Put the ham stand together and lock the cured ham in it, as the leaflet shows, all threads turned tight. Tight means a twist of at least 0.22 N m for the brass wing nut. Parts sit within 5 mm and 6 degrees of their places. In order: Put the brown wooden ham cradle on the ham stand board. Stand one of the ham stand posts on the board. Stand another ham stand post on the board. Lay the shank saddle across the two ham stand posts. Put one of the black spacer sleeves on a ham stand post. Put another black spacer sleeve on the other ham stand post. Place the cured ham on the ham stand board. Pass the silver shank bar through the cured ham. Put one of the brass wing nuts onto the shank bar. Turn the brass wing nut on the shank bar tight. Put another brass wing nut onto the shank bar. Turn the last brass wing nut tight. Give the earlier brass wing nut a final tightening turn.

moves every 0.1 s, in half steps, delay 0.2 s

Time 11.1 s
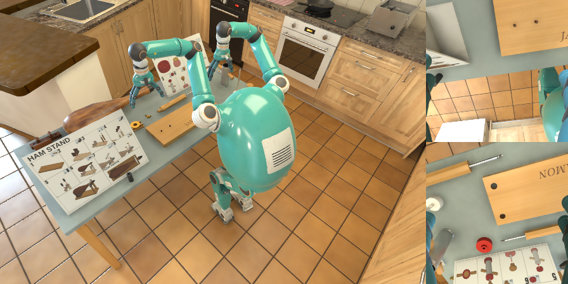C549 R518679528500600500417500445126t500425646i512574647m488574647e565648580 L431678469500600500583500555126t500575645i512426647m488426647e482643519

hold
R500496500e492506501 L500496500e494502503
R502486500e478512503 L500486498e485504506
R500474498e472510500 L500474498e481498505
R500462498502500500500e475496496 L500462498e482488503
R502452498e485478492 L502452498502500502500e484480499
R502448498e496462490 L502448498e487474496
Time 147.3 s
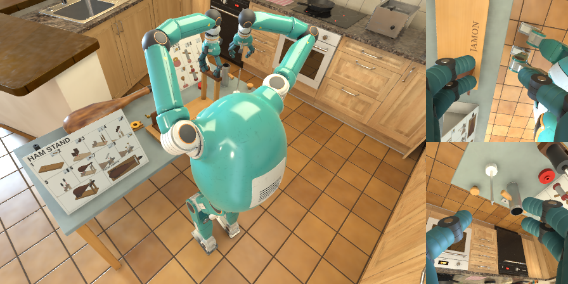C549 R541653529504591541401498515052t500465645i512534646m488534646e611617507 L503656497498600502578502438043t500531645i512470646m488471646e453598439

B500538469
B500538470
B499538470
B499537471
B499537471
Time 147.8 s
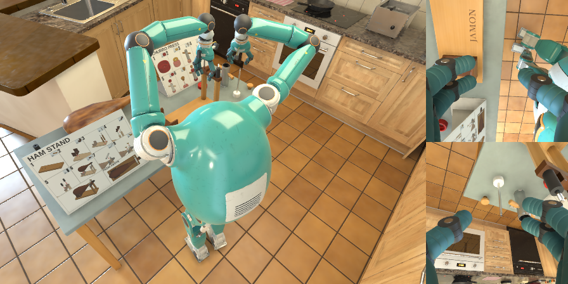C549 R538653515509591541403498525052t500465645i512534646m488534646e606617489 L497656488499600502571502430043t500531645i512470646m488471646e442598435

B500536472
B500534473
B500533474
B499532475
B499530476
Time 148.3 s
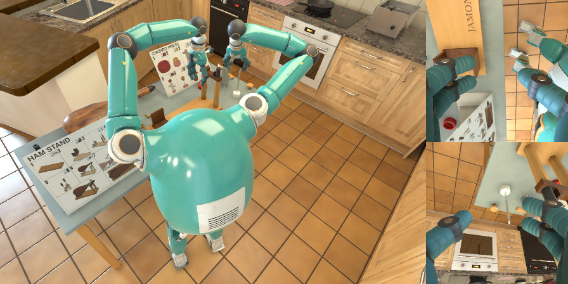C549 R533653500513591539407498536052t500465645i512534646m488534646e597617464 L489656478499600502563502422043t500531645i512470646m488471646e427598432

B500528478
B500526479
B499525480
B499523482
B500521484
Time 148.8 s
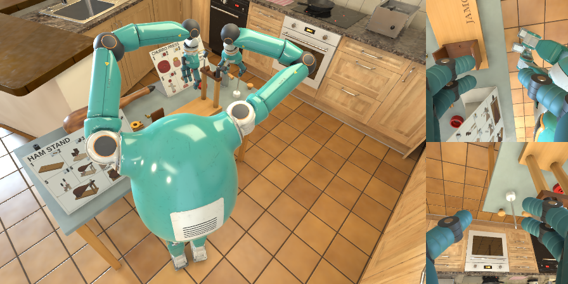C549 R529653491516591538410498544052t500465645i512534646m488534646e591617451 L484656472499600502556502417043t500531645i512470646m488471646e419598432

B500518485
B499516487
B499514489
B500512490
B500510492
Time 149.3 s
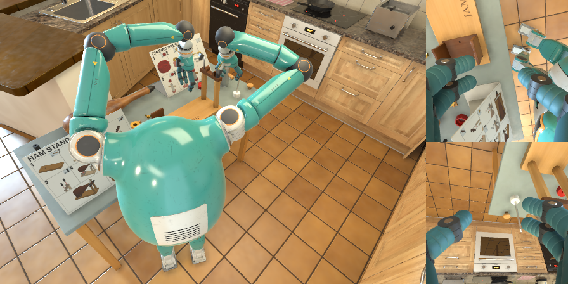C549 R526653484519591537413498549052t500465645i512534646m488534646e585617440 L479656468499600502551502414043t500531645i512470646m488471646e412598431

B500508494
B500506496
hold
hold
hold
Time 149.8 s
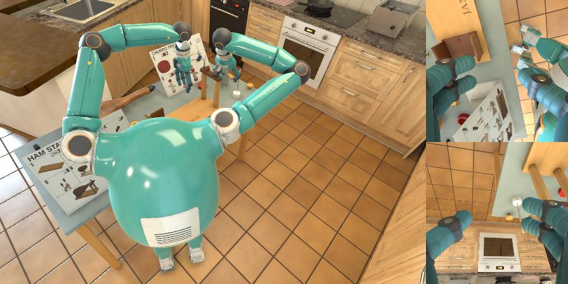C549 R524653481520591536414498552052t500465645i512534646m488534646e581617436 L476656466499600502548502413043t500531645i512470646m488471646e409598431

hold
hold
hold
L470508503500492500500
L438518508500484500500
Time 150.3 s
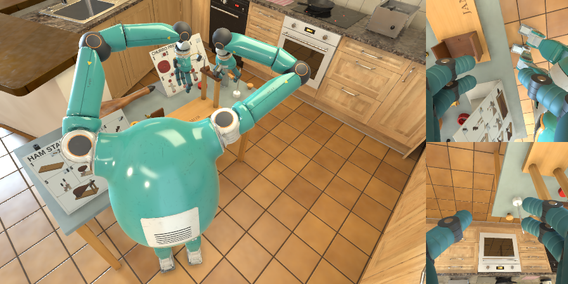C549 R524653481520591536414498552052t500465645i512534646m488534646e581617436 L477656466499600502548502413043t500531645i512470646m488471646e409598431

L409524512500478500500
L393528513500474500500
L384532512500470500500e404500483
L384532512498470500500e407504478
L386530512498472500500e413510477
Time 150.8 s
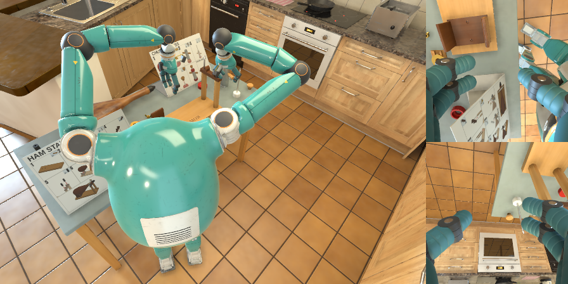C549 R524653481520591536414498552052t500465645i512534646m488534646e581617436 L458661468499600503562503421043t500531645i512470646m488471646e392598431

L384532512498470500500e417512473
L385532514500470500500
L384532512500472500500
L386530512500470502500
L386532512500470502500e438518463
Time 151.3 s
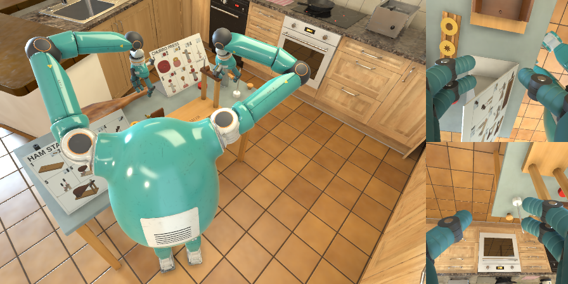C549 R524653481520591536414498552052t500465645i512534646m488534646e581617436 L426669471500600502581501442043t500531645i512470646m488470646e368601423

L388532508498470500500e443518462
L385534504498468500500e443522460
L385536500500466500500e447522460
L386536498500466502500
L388534493500464502500
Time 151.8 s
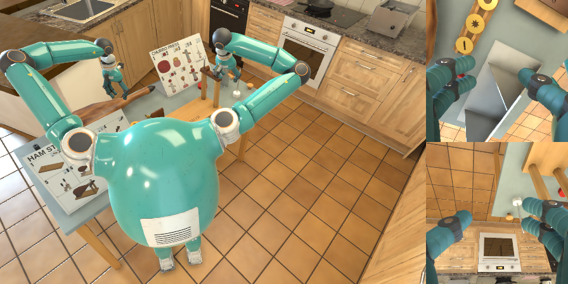C549 R524653481520591536414498552052t500465645i512534646m488534646e581617436 L392679473499600501596501471043t500531645i512470646m488470646e348608410

L387536489500464500500
L389538487500464500500e466522461
L389538487500462500500e470520462
L389538487500462502500e473524468
L388544485498462502500e476526473
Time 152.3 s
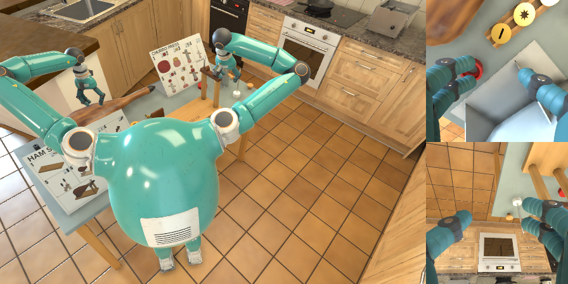C549 R524652480520591537414498552052t500465645i512534646m488534646e581617435 L360689470499600501600501505043t500531645i512470646m488470646e337615398

L388538481500460500500e480520473
L391540475500460500500
L394540470500460502500
L393546466500460500500
L397544462500458500500
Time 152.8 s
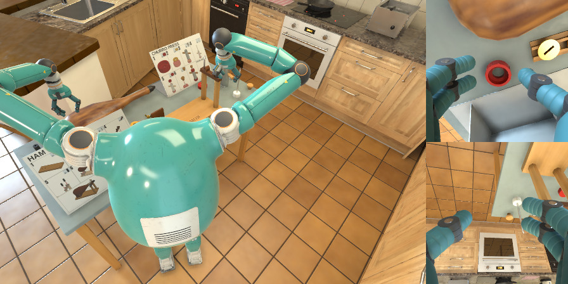C549 R524653481520591537414498552052t500465645i512534646m488534646e581617436 L330700464500600500591500541043t500531645i512470646m488470646e331622391

L398544455500456502500
L401544453500458502500
L403544448500458500500e491522491
L401544449500456500500
L405542452500458502500
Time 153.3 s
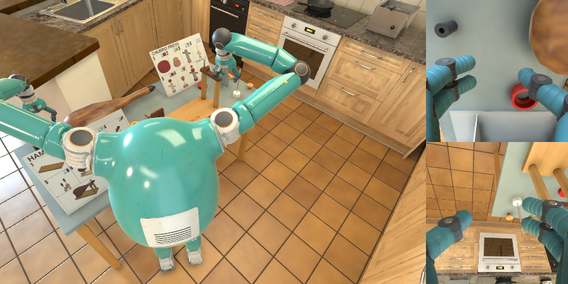C549 R524653481520591536414498552052t500465645i512534646m488534646e581617436 L302713452500600500567500574043t500531645i512470646m488470646e328629386

L419536458500464502500
L438528467500472500500
L467516483500484500500
hold
L500500500
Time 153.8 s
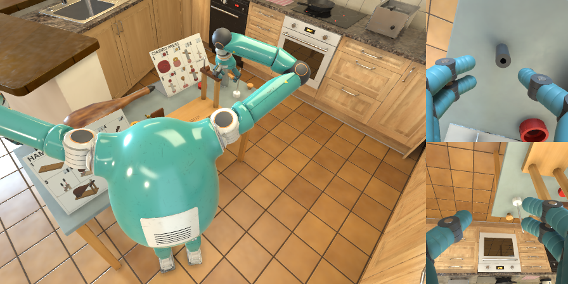C549 R524653481520591536414498552052t500465645i512534646m488534646e581617436 L281722441501600500541500591043t500531645i512470646m488470646e326636388

hold
L502502502
L511512506
L520524509
L524540510498500502500
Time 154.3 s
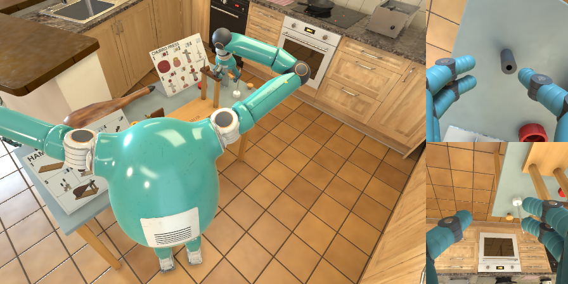C549 R524653481520591536414498552052t500465645i512534646m488534646e581617436 L280723441500600500539500592043t500531645i512470646m488470646e326637388

L524548512
L515546508
L507536503
L502526500
L500518502
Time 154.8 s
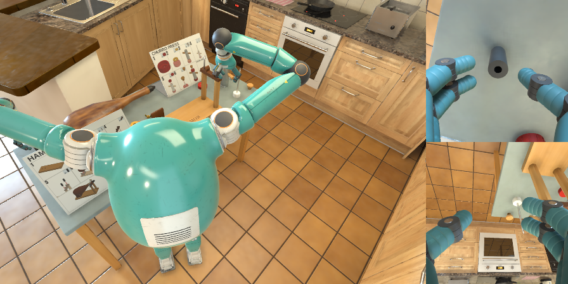C549 R524653481520591536414498552052t500465645i512534646m488534646e581617436 L286733443499600499539501592043t500531645i512470646m488470646e327640391

L500510500
hold
hold
hold
L500502502t500496500i500504500m500504500
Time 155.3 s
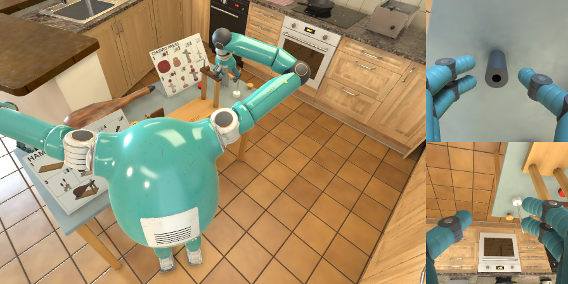C549 R524653481520591536414498552052t500465645i512534646m488534646e581617436 L286738443500600500539501592043t500531645i512470646m488470646e327643392

L500506502502502500500i500505500
Lt500496500m500504500
Lt500496500i500505500m500504500
Lt500496500i500505500m500504500
Lt500496500m500504500
Lt500496500i500505500m500504500
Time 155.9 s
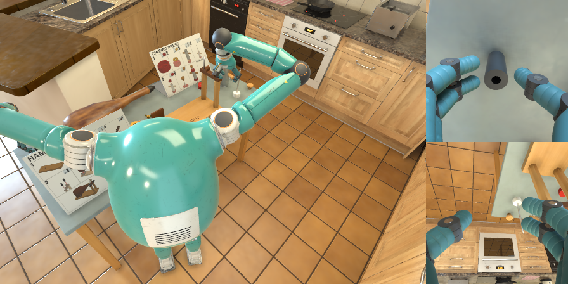C549 R524653481520591536414498552052t500465645i512534646m488534646e581617436 L286738443500600500540500592034t500526645i512475646m488475646e327643392

Lt500496500i500505500m500504500
Lt500496500m500504500
Lt500496500i500505500m500504500
Lt500496500i500505500m500504500
Lt500496500m500504500
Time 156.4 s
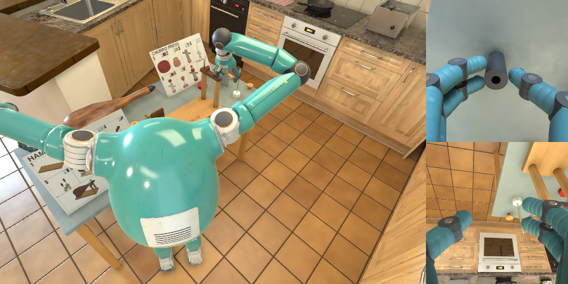C549 R524653481520591536414498552052t500465645i512534646m488534646e581617436 L286738443500600500540500592022t500520645i512482646m488481646e327643392

Lt500501500i500505500m500504500
Lt500499500i500501500m500501500
Lt500493498i500504499m500504499
Lt500486495i500507497m500507497
Lt500483493i500511495m500511495
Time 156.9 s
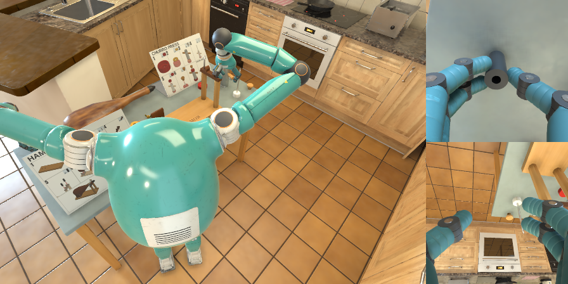C549 R524653481520591536414498552052t500465645i512534646m488534646e581617436 L286738443500600500540500592016t500519646i512487647m488484647e327643391

Lm500512495
Li500512495m500513495
Lt500485494
L500492500
L500480500
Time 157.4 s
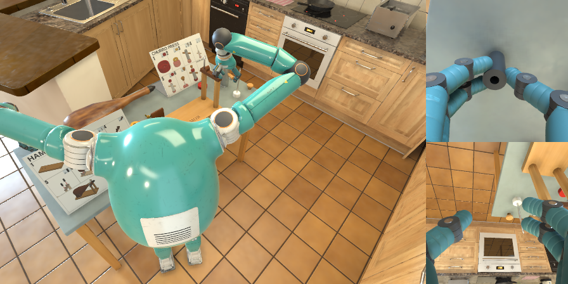C549 R524653481520591536414498552052t500465645i512534646m488534646e581617436 L286738443500600500540500592012t500515645i512487646m488484646e327643391

L502464502500498500500
L502446502e501466492
L502422500
L502400500500500498500
L500390500
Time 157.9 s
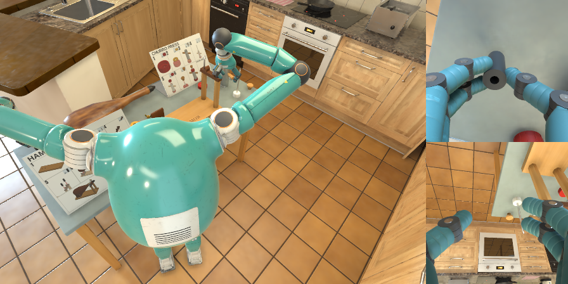C549 R524653481520591536414498552052t500465645i512534646m488534646e581617436 L286728444499600501539500592012t500515645i512487646m488484646e327638390

L500390502
L500404502
L500426500
L500462498
L500488500
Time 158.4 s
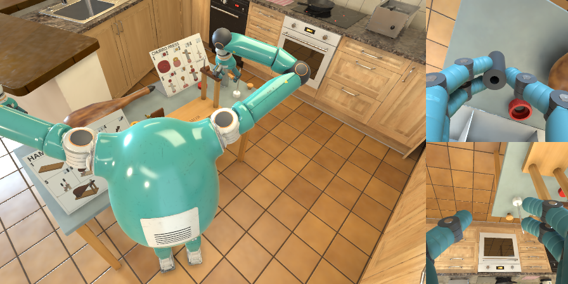C549 R524653481520591536414498552052t500465645i512534646m488534646e581617436 L286700444500600501539499592012t500515645i512487646m488484646e327627383

L500500502
hold
hold
hold
B501499499
B503495497
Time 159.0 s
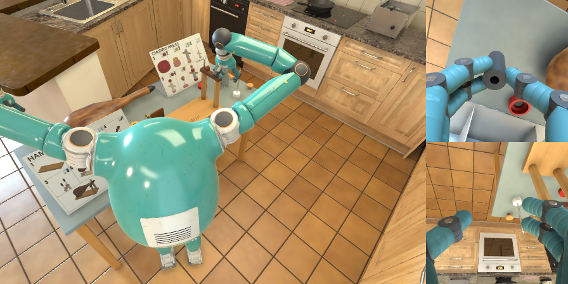C549 R524653481520591536414498552052t500465645i512534646m488534646e581617436 L286697444500600500539500592012t500515645i512487646m488484646e327626382

B507490494
B511484491
B515479488
B518475485
B520472483
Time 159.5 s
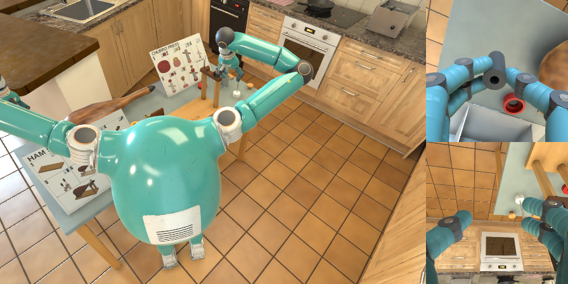C549 R528652483521591536415498553052t500465645i512534646m488534646e586617437 L290697450500600501540499592012t500515645i512487646m488484646e331626388

B522468481
B524466479
B525465478
B526464478
B526463478
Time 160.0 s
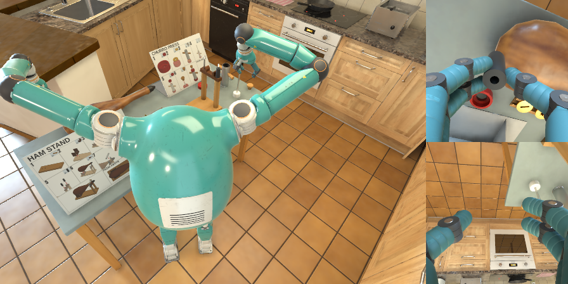C549 R549653493523591535419498559052t500465645i512534646m488534646e603617444 L309697477500600500546500589012t500515645i512487646m488484646e345626412

B525464479
B523466480
B522469481
B520472483
B517476485
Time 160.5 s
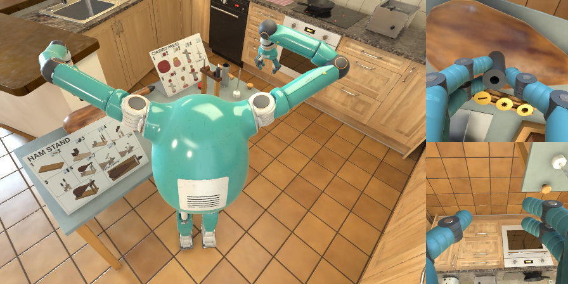C549 R575653504526591533424498565052t500465645i512534646m488534646e624617450 L335697507500600500553500585012t500515645i512487646m488484646e365626439

B514480488
B511485491
B507490494
B503495497
hold
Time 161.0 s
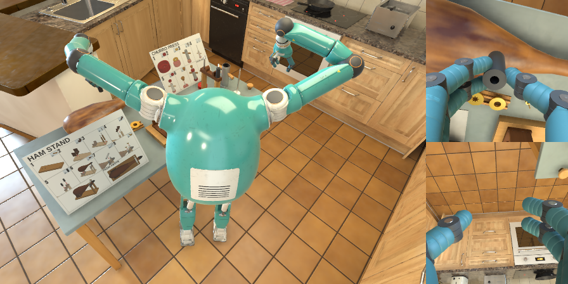C549 R593653510527591531428498569052t500465645i512534646m488534646e639617453 L353697526500600500558500581012t500515645i512487646m488484646e380626457

hold
L527490506500510500500
L561480513500522500500
L590468518500530500500
L604462520500536500500
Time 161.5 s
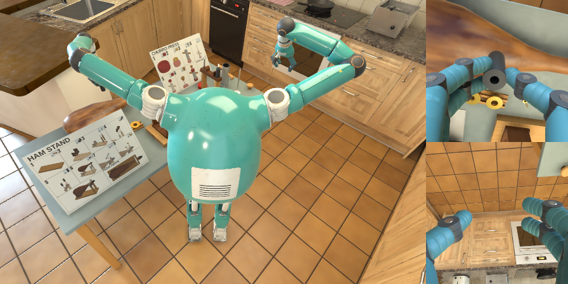C549 R593653509528591531428498569052t500465645i512534646m488534646e639617453 L356697527500600500561500579012t500515645i512487646m488484646e380625457

L611460523500540500500
L611462523500540500500e517478520
L611462525500540500500e524472525
L611460523500540500500
L613460523500540500500
